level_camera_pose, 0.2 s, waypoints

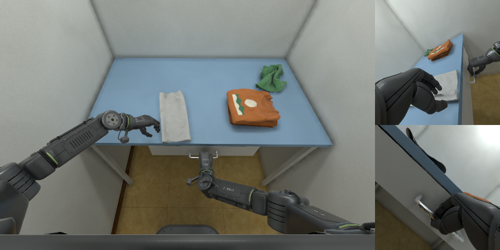R 72 787 353, 1 87 50, 0 -50 87, 0, tips 13 34 103, 18 42 104, 3 41 103, -10 43 102, -23 47 92. L -147 611 391, 26 97 0, -79 21 -58, 22, tips 13 -22 105, 18 -57 105, 3 -57 105, -10 -57 103, -24 -58 92. Base. Head 0 54. Camera 1497, 0 82 58, 100 0 0
R518697338501587550500450587000t500500500i500500500m500500500r500500500l500500500 L463653348526597500421521442022t500500500i500500500m500500500r500500500l500500500 B500500500 E500500

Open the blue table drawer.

R518696334500587550499450587000t504528484i499487494m501497497r500496498l501496499 L463653347526596501421522442022t500501499m500499500l500501501 E502500
